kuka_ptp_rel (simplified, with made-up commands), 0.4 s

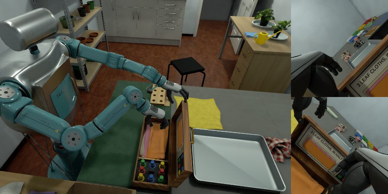R joints 69 13 -46 78 26 -87 40, 645 -104 243, 2 0 -100, 100 0 2, 34, tips 15 23 124, 21 71 126, 4 72 125. L joints 77 10 -61 56 22 -51 44, 752 80 249, 37 -3 -93, -92 9 -37, 58, tips 15 -11 124, 21 -83 126, 4 -83 125. Torso joints 308. Base. Camera 666 -685 927, -10 75 -66, 99 13 0

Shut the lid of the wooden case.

R: PTP_REL {A1 4.40, A2 -3.36, A3 0.42, A4 -7.93, A5 0.61, A6 1.49, A7 -2.39}
R: GRIP(34.3)
L: PTP_REL {A1 2.96, A2 -9.74, A3 0.56, A4 -25.80, A5 2.86, A6 16.41, A7 -7.23}
L: GRIP(57.9)
